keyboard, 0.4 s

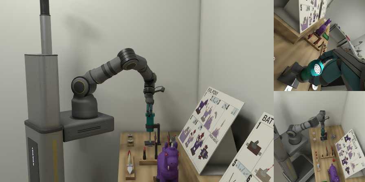R 73 367 1550, 0 100 1, -16 1 -99, 44, tips 12 11 104, 21 68 105, 5 68 105. Base. Camera 540, 0 15 99, 100 0 0

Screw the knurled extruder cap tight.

> d1 e46 x15
